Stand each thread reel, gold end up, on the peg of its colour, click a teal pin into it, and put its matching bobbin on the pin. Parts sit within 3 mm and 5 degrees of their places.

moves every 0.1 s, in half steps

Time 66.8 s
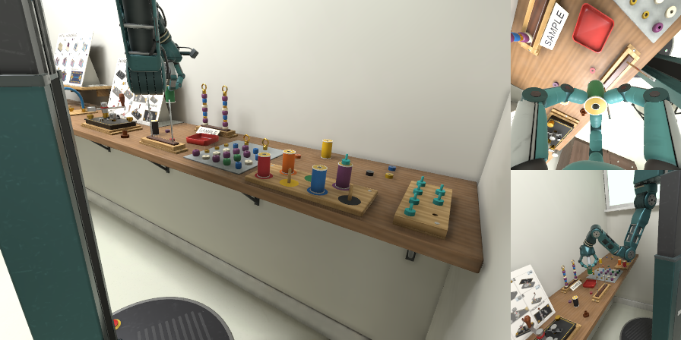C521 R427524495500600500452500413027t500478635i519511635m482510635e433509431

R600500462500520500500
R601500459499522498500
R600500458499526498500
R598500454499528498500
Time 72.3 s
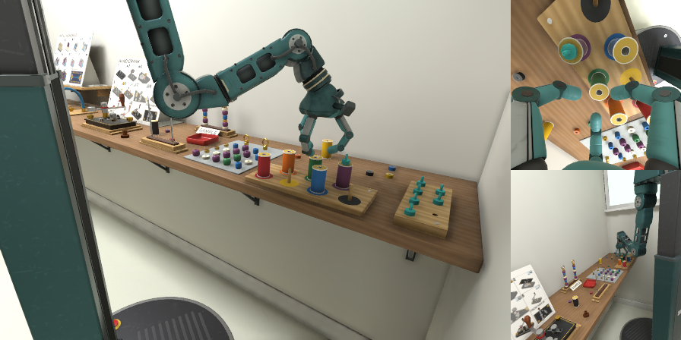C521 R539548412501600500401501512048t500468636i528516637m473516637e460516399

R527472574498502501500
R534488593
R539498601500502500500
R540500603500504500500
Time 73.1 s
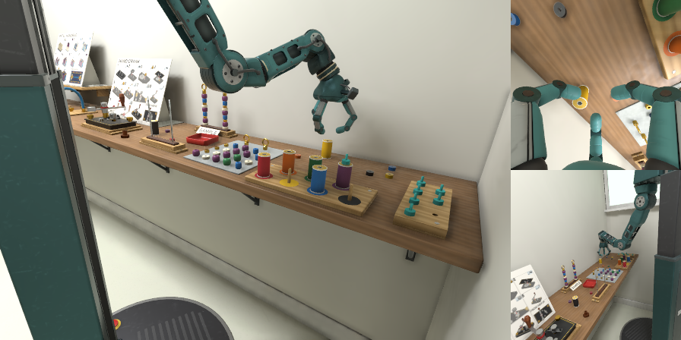C521 R554546453500600499401500516049t500467637i528516637m472516637e482505419

R528512576502502499500
R520524553
R511530526500502500500
R503526510
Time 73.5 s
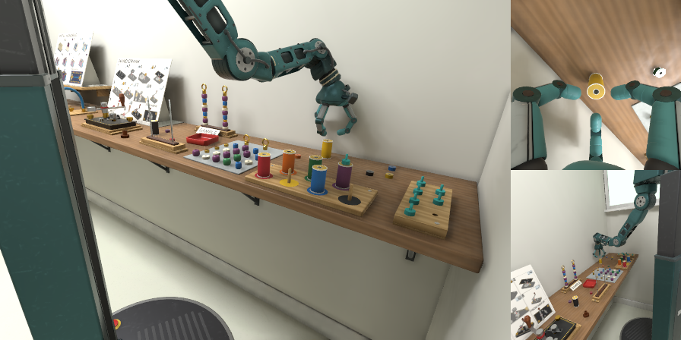C521 R558551463500600499401500517049t500467637i528516637m472516637e488498427

R500516500
hold
hold
R500500500
R500502500t500503500i497498500m502499500
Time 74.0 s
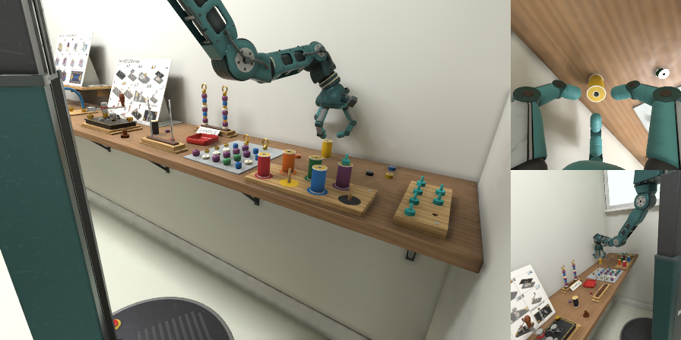C521 R558553463500600499402500517049t500467637i528516637m472516637e488499427

R499512498502500499500t500505500i495497500m504498500
R498522496
R498528496t500504500i495497500m505497500
R501526497t500506500i495497500m505497500
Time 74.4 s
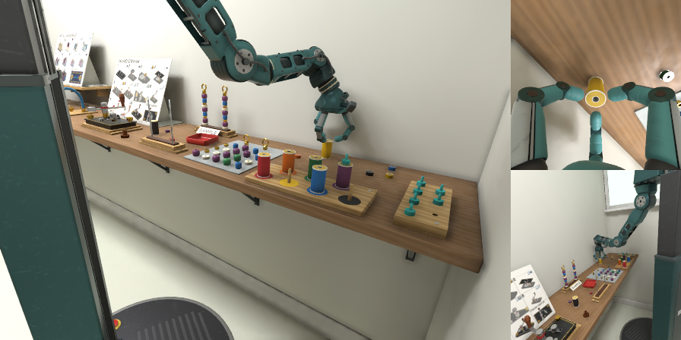C521 R558556463500600500402500517039t500472637i524514637m476514637e487499426

R501520497i495497500m505497500
R500512500i495497500m505497500
Rt500503500i495497500m505497500
Rt500500498i498499498m503498498
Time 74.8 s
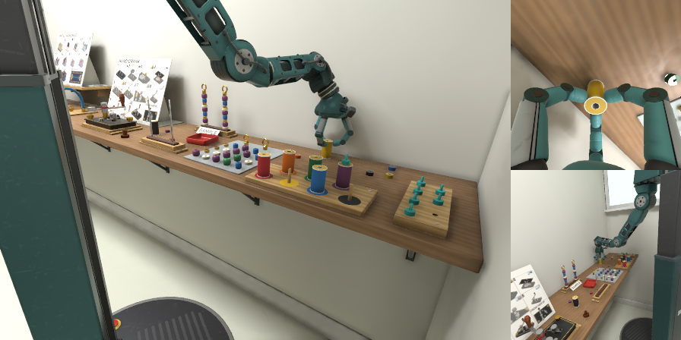C521 R558559462500600500402500517028t500477637i519511637m481511637e487499426

Rt500504496i493496495m507496495
R500500500t500508494i488493491m512493491
R500486500m511494493
R499470498t500505498i491495495m508495495
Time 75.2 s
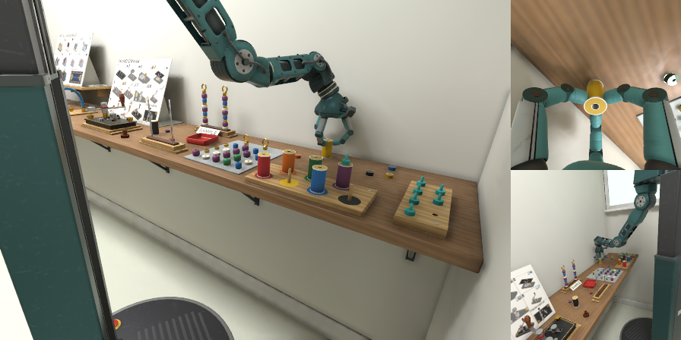C521 R558558462500600500402500517026t500478635i518510636m482511636e487499426

R495452491
R489440483
R479438464500498500500t500505497i491494494m509494494
R466442443t500506496i489493493m510494493
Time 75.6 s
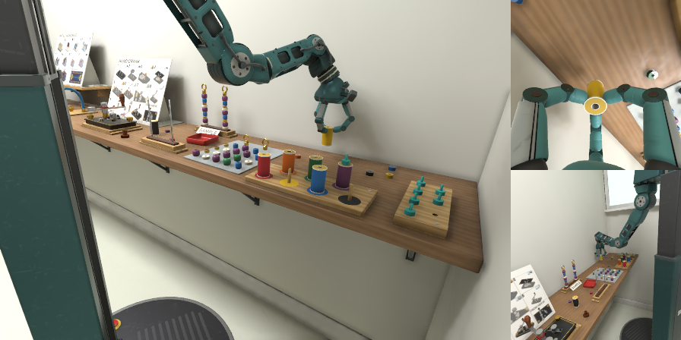C521 R555547458501600500401501517027t500478636i518510636m482511636e485502424

R457456425500498500500t500507496i488493492m512493492
R451470417t500508496i488492492
R447484410499498503500
R447494410
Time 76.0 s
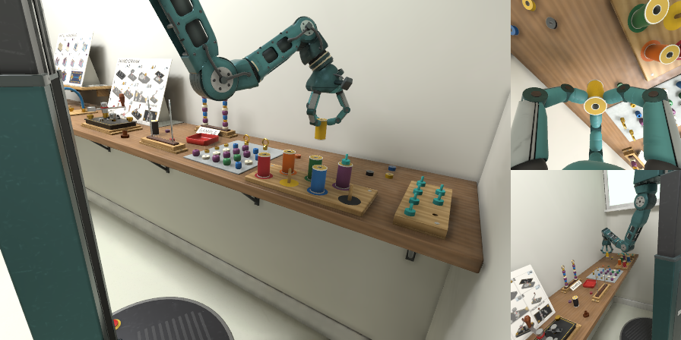C521 R545539442501600501401501515026t500478635i518510636m482511636e476510413

R447500410498498501500m512492492
R447502410498498501500
R447502410498498501500
R448500412498498501500
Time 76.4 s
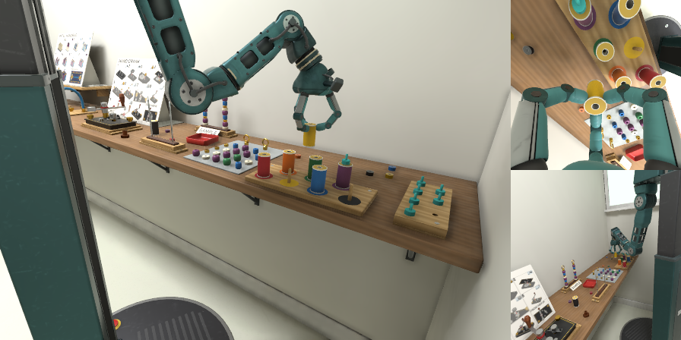C521 R534539422501600500401501514026t500478635i518510636m482511636e463515403

R449500414
R452502419501498502500
R461510433t500506497i490493493m510493493
R470518450498498501500t500504498i492494495m508494495
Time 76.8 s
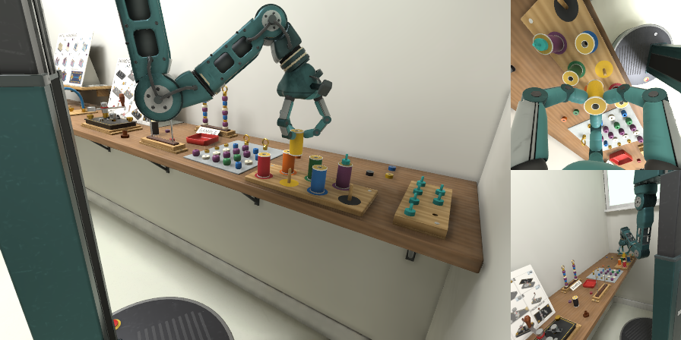C521 R524540405501600501401501513026t500478635i518510636m482511636e451517396

R484524472i492494495
R494524489i492494495m508494495
R501516497i492494495m508494495
Ri492494495m508494495
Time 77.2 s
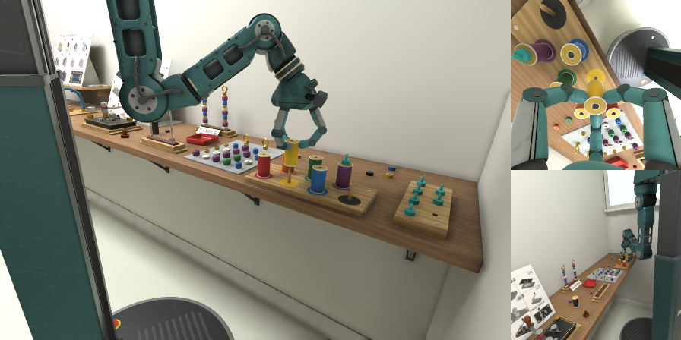C521 R522544402500600500401500512026t500478636i518510636m482511636e446518395

R500502500i492494495m508494495
Ri492494494m508494495
Ri492494494m508494495
Ri492494494m508494495
Ri492494495m508494495
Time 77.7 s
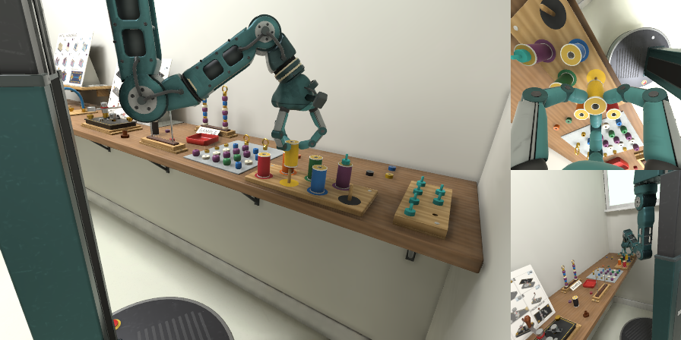C521 R522545402501600500401501512026t500478636i518510636m482511636e446518395

R498506501i492494495m508494495
R497514499i492494495m508494495
R497518499i492494494m508494495
R497520499i492493494m508494495
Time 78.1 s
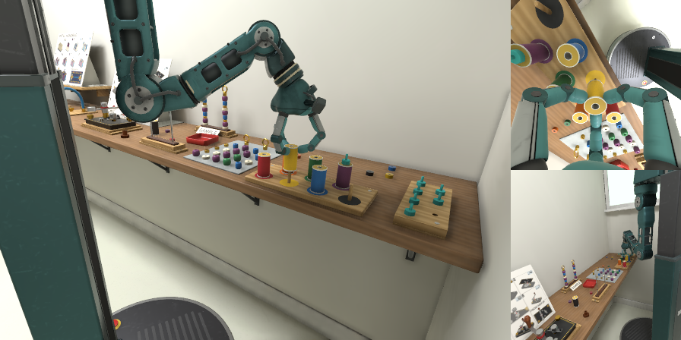C521 R521548402500600500401500512026t500478636i518510636m482511636e444518395

R500522500i492493494m508494495
R500522500i492493494m508494494
R500524500i492493494m508494494
R500524500i492493494m508494494
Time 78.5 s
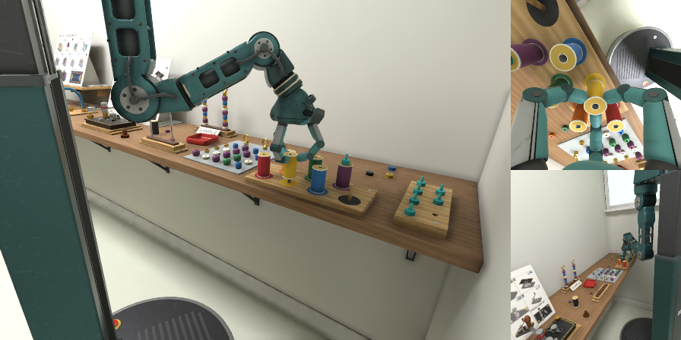C521 R521553402500600500401500512026t500478636i518510636m482511636e442518395

R500522500i492493494m508494495
R500518500i492493494m508494495
R500512500i492493494m508494495
Ri492493494m508494494
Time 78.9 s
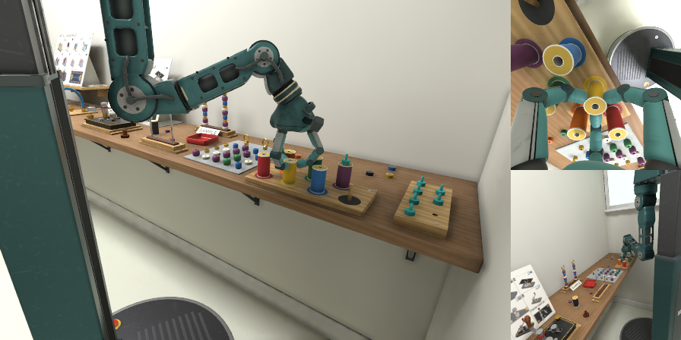C521 R521556402501600500401501512027t500478636i518510635m482511636e441517394

Ri491493494m509493494
Rt500506497i490492493m510492493
Rt500503499i494495496m506495496
R500500500t500501500i498498499m502498499
R500498500t500499500i501500500m499500500
Rt500499500
R500498500t500498500i501501500m498501500
R500494500t500497500i502501500m498501500
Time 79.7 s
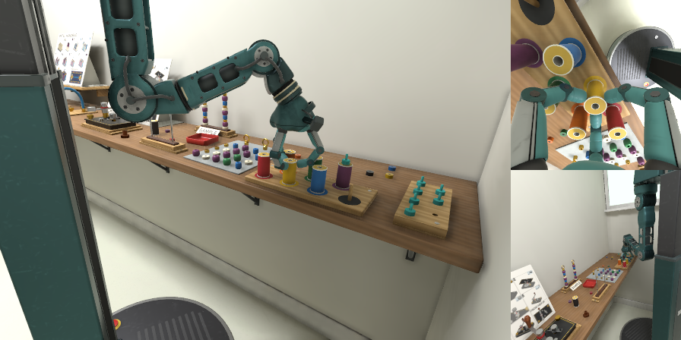C521 R521556402500600500401500512030t500476636i519511636m480511636e441518394

R500490500t500494500i506503500m495503500
R501478502t500492501i508505501m493504501
R497466506t500494501
R486460521500496500500
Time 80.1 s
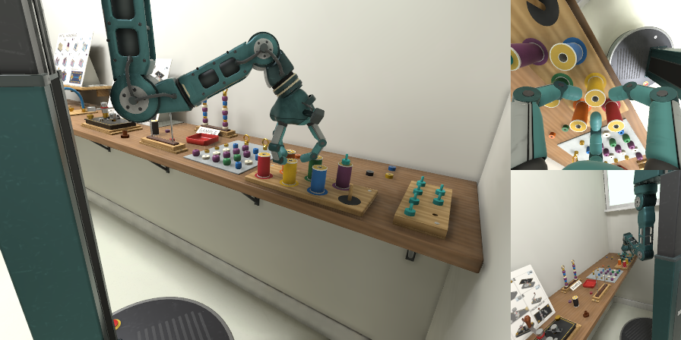C521 R521551402501600500401501512045t500468637i526515637m474515637e442518395

R470464538500492500500m498501500
R452476561500486500500
R440490576500478500500
R435498583501474502500
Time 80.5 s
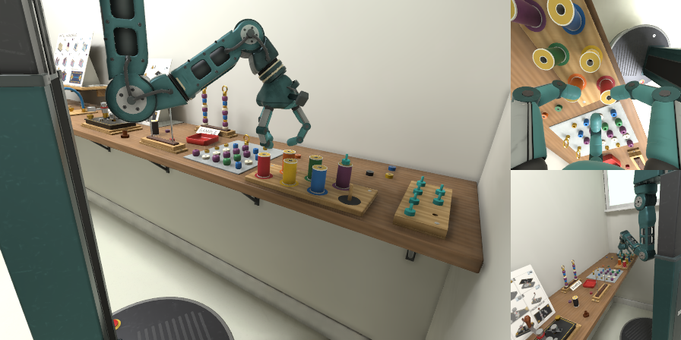C521 R512546414501600500400501502048t500467637i528516637m472516637e438517392

R435500583501472502500
R435502583501470502500
R435502583501468502500
R431502585501466502500
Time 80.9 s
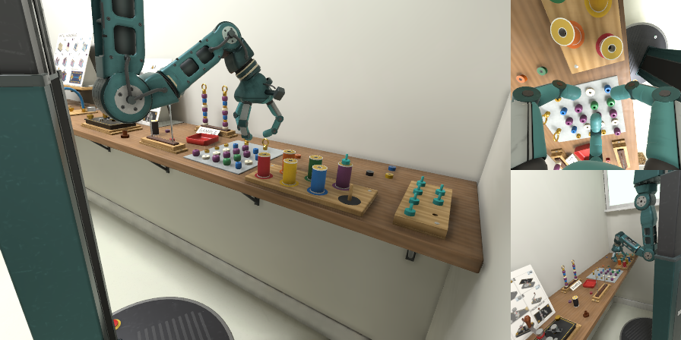C521 R498546431501600499402501480048t500467637i528516637m472516637e437517388

R430500583501466502500
R430500583501468502500
R430502581501468502500
R428502582501470502500
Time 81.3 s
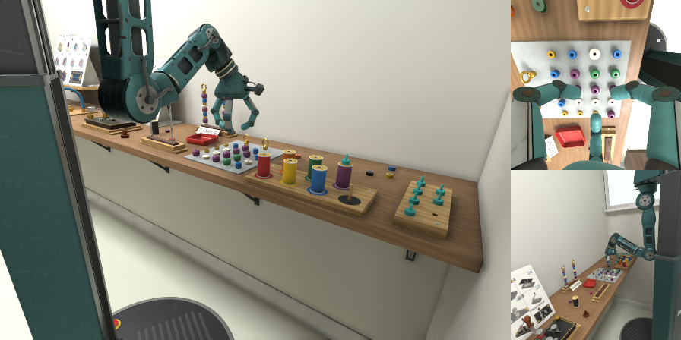C521 R483546449501600499410501457048t500467637i528516637m472516637e441517388

R427500581501472502500
R426500579502474504500
R426502579502474504500
R425502577501478502500
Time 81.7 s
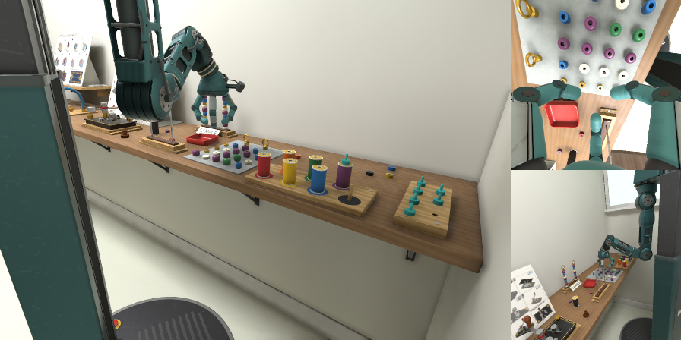C521 R467546466501600500420501440048t500467637i528516637m472516637e445518397

R422500576501480502500
R421500574501482502500
R421500574501484502500
R420500573501488502500
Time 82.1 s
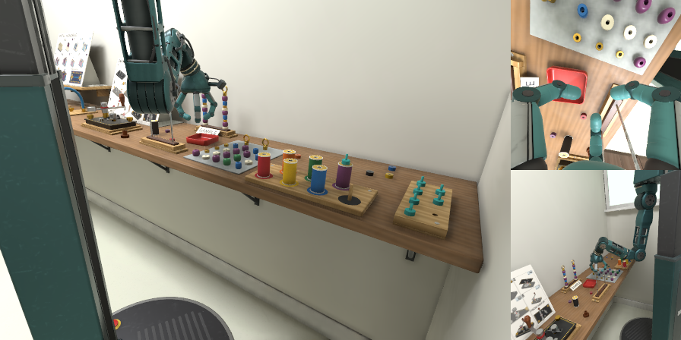C521 R453546480501600499428500431048t500467637i528516637m472516637e443516410

R420500571501488502500
R419500569501490502500
R419500569501492502500
R418498567501494502500
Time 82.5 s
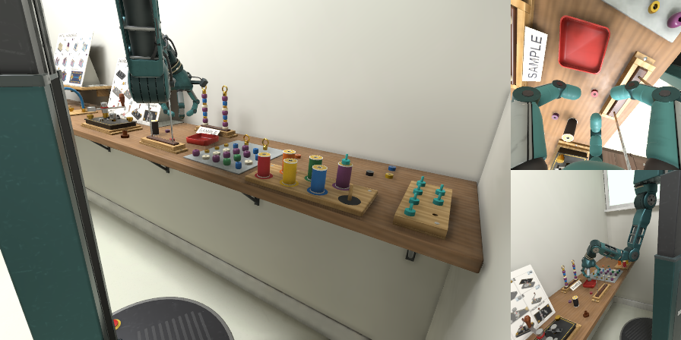C521 R435546495501600499433500425048t500467637i528516637m472516637e437512424

R417498565503494501500
R417500565
R417500565501498502500
R418500563
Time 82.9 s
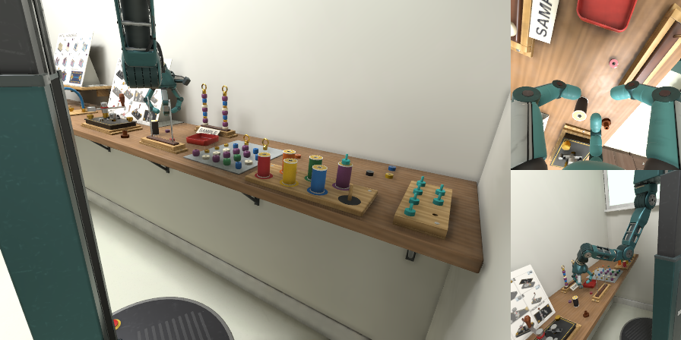C521 R415546511501600500436500423048t500467637i528516637m472516637e427504438

R422500558
R435510549
R451520536
R473530518
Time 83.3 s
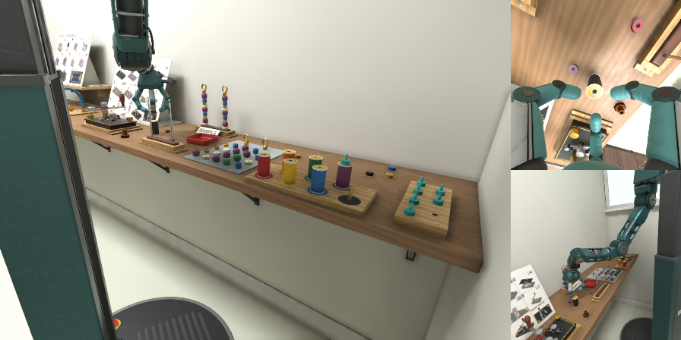C521 R401549521500600499436500423048t500467637i528516637m472516637e418493449

R492530506502502499500
R500520500
hold
hold
